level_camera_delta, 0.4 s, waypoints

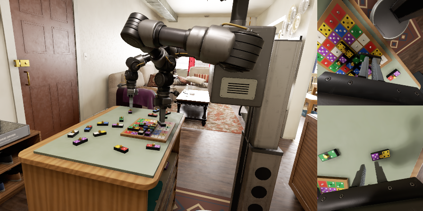R -175 337 1260, 0 100 -1, -5 1 100, 26. L 33 314 919, 0 100 0, 34 0 -94, 9. Base. Camera 413, 1 25 97, 100 -5 0

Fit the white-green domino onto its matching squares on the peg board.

R489510534500496500500 L531509557500565500491 B500500500
